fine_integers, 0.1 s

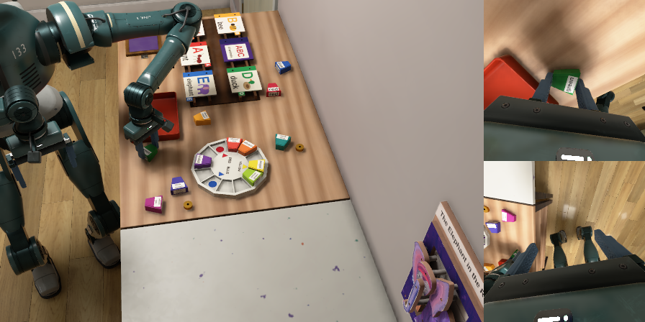R 417 2 227, 0 0 -100, 0 -100 0, 110. L 281 294 23, -1 0 -100, 31 -95 -1, 44. Base. Camera 1372 -56 1173, -58 36 -73, 53 85 0
41682,244,22702,31415,-21,5,11000,28114,29436,2301,-30969,-4925,164,4392,0,0,0

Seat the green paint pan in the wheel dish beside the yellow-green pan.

41681,244,22703,31415,-21,5,11000,28114,29435,3201,-30961,-4923,163,4054,3,-2,0
